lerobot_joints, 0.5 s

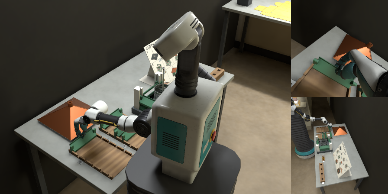R joints 32 0 50 3 -44 8, 614 -216 49, 1 14 -99, 99 -12 0, 2, tips 15 38 125, 24 55 127, 7 55 125, -10 41 66, -21 39 60. Torso joints 458. Base. Camera -277 768 1222, 38 -72 -58, -88 -47 1
{"j1.pos": 31.8, "j2.pos": 0.1, "j3.pos": 49.6, "j4.pos": 3.4, "j5.pos": -43.9, "j6.pos": 7.6, "grip.pos": 2, "thumb_x.pos": 15.2, "thumb_y.pos": 38.0, "thumb_z.pos": 124.7, "index_x.pos": 24.1, "index_y.pos": 54.6, "index_z.pos": 126.6, "middle_x.pos": 6.7, "middle_y.pos": 54.9, "middle_z.pos": 125.5, "ring_x.pos": -9.8, "ring_y.pos": 40.5, "ring_z.pos": 66.1, "little_x.pos": -21.4, "little_y.pos": 39.2, "little_z.pos": 59.6, "t1.pos": 458.2, "forward.pos": 0.0, "left.pos": 0.0, "turn_left.pos": 0.0}

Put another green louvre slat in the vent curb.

{"j1.pos": 30.6, "j2.pos": 0.0, "j3.pos": 55.2, "j4.pos": 3.1, "j5.pos": -48.2, "j6.pos": 8.0, "grip.pos": 0, "thumb_x.pos": 16.0, "thumb_y.pos": 50.6, "thumb_z.pos": 120.1, "index_x.pos": 22.4, "index_y.pos": 46.0, "index_z.pos": 123.2, "middle_x.pos": 5.7, "middle_y.pos": 50.5, "middle_z.pos": 123.3, "ring_x.pos": -9.8, "ring_y.pos": 40.5, "ring_z.pos": 63.6, "little_x.pos": -20.9, "little_y.pos": 39.2, "little_z.pos": 57.1, "t1.pos": 458.2, "forward.pos": 0.2, "left.pos": 0.1, "turn_left.pos": 0.0}
